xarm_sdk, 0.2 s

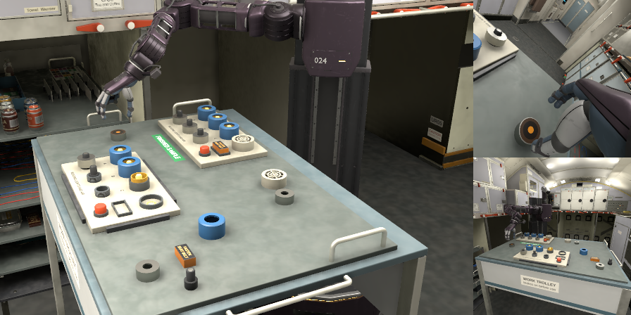R 382 -577 886, 4 -7 -100, 53 -85 9, 59, tips 12 3 104, 20 75 106, 6 75 105, -8 34 56, -18 33 50. Base. Camera 1839 -19 1438, -90 -14 -41, -15 99 0
arm.set_servo_cartesian([382.0, -577.3, 886.0, 175.1, 0.0, 31.8])
arm.set_gripper_position(624)
arm.move_thumb(12.3, 3.5, 104.4)
arm.move_index(20.5, 75.2, 105.6)
arm.move_middle(5.6, 75.3, 105.5)
arm.move_ring(-8.0, 33.7, 55.6)
arm.move_little(-17.9, 32.7, 50.1)
base.move(0.0, 0.0, 0.0)

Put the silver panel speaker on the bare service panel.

arm.set_servo_cartesian([382.2, -577.6, 856.9, 179.1, 0.0, 29.6])
arm.set_gripper_position(625)
arm.move_thumb(12.4, 3.3, 104.5)
arm.move_index(20.4, 75.4, 105.5)
arm.move_middle(5.5, 75.7, 105.5)
arm.move_ring(-8.0, 34.1, 54.9)
arm.move_little(-17.4, 32.8, 49.4)
